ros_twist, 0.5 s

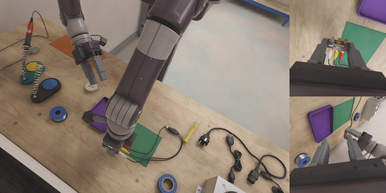R 452 14 131, 34 74 -58, -25 67 70, 44. L 588 197 63, 1 -3 -100, -100 -9 -1, 50. Camera 749 288 588, -58 -17 -79, -50 85 18

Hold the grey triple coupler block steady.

right_twist: {linear: {x: 0.000, y: 0.000, z: 0.000}, angular: {x: 0.00, y: 0.00, z: 0.00}}
right_gripper: {position: 0.044}
left_twist: {linear: {x: -0.022, y: -0.039, z: 0.008}, angular: {x: -0.49, y: 0.14, z: 0.96}}
left_gripper: {position: 0.040}
